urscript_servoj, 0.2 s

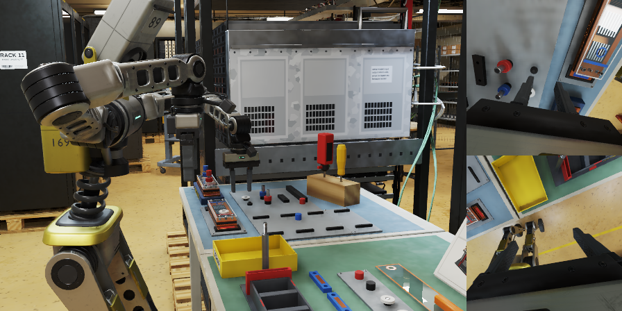R joints -8 105 32 134 -63 96 -129, 273 -296 231, 0 0 -100, 0 -100 0, 110. L joints 102 52 -114 114 -90 73 -20, 400 213 58, 1 0 -100, -99 -16 0, 42. Torso joints 431. Base. Camera 339 -1243 424, 3 98 -17, 100 -3 -2
servoj([-0.1455, 1.8248, 0.5634, 2.3463, -1.1013, 1.6733, -2.2489]) # right
rq_move(0) # right
servoj([1.7721, 0.9028, -1.9963, 1.9875, -1.5656, 1.2707, -0.3498]) # left
rq_move(158) # left
set_torso([0.431])
set_base([0.000, 0.000, 0.0000])

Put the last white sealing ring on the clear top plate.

servoj([-0.1470, 1.8236, 0.5614, 2.3473, -1.1049, 1.6724, -2.2490]) # right
servoj([1.7883, 0.9883, -2.0303, 1.9181, -1.5560, 1.2671, -0.5076]) # left
set_torso([0.432])
set_base([0.000, 0.000, -0.0002])
